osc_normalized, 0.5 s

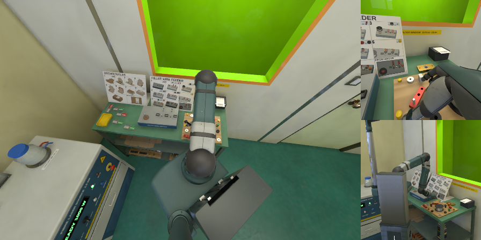R 402 -260 945, 61 9 -78, 15 -99 0, 61, tips 15 -5 124, 15 99 126, 6 43 75. Base. Head -35 56. Camera -3 131 1797, 46 -32 -83, -57 -82 0

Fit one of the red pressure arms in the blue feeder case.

[-0.007, 0.000, -0.056, 0.000, 0.000, 0.000, -0.27, 0.000, 0.000, 0.000, 0.000, 0.000, 0.000, 0.000, 0.000, 0.000, 0.000, 0.000, 0.000, 0.000, 0.000]
